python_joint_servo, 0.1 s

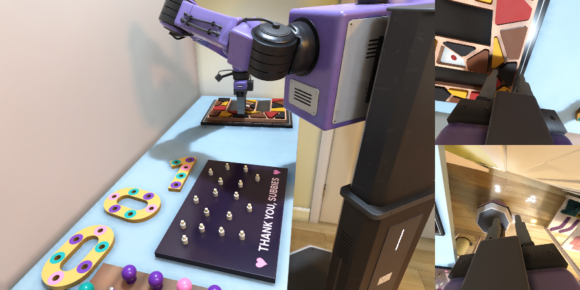R joints 163 0 -21 134 20 -35 -9, 353 -350 143, 0 0 -100, -21 -98 0, 33. L joints 110 31 52 104 -58 -71 -39, 475 121 61, 0 0 -100, -84 54 0, 43. Torso joints 741. Base. Camera -458 569 473, 82 -29 -49, -37 -93 -6
right.servo_j([2.847, 0.002, -0.360, 2.344, 0.353, -0.609, -0.149])
right.gripper.move(0.033)
left.servo_j([1.924, 0.535, 0.912, 1.816, -1.018, -1.235, -0.680])
left.gripper.move(0.043)
torso.move(0.741)
base.move(0.000, 0.000, 0.000)

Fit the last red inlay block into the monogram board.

right.servo_j([2.848, 0.001, -0.358, 2.346, 0.354, -0.607, -0.149])
left.servo_j([2.039, 0.712, 0.867, 1.975, -1.015, -1.285, -0.605])
